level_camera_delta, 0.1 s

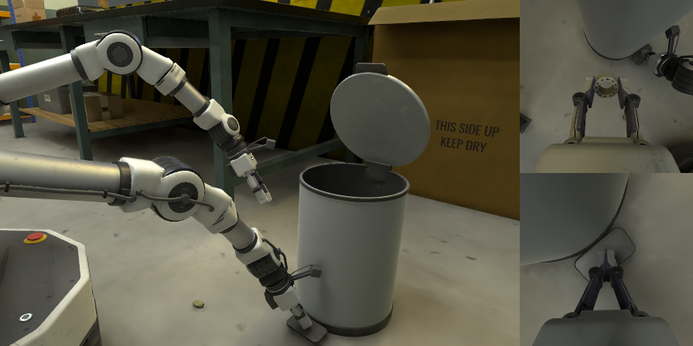R 115 645 744, 50 86 6, 14 -1 -99, 0. L 11 385 947, 50 86 -12, -12 -7 -99, 35. Camera 679, 0 32 95, 100 0 0

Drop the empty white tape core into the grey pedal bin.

R500504499500500500501 L525445493498506486465
